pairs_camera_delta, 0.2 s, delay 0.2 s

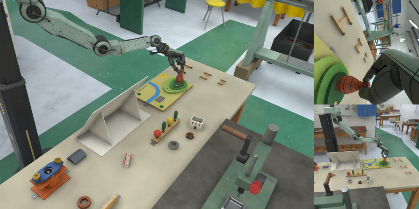R 153 -226 1895, 36 93 11, 77 -36 52, 5, tips 20 39 148, 22 72 150, 8 54 76, -13 52 67. Base. Camera 1121, 8 -78 -62

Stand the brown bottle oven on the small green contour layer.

position x=+0 y=+2 z=+2 grip=-5 thumb thumb_x=+1 thumb_y=+5 thumb_z=-1 index index_x=+0 index_y=-5 index_z=-1 middle middle_x=+0 middle_y=-1 middle_z=+1 ring ring_x=+0 ring_y=+0 ring_z=+0 | base forward=+0 left=+0 turn_left=+0.0
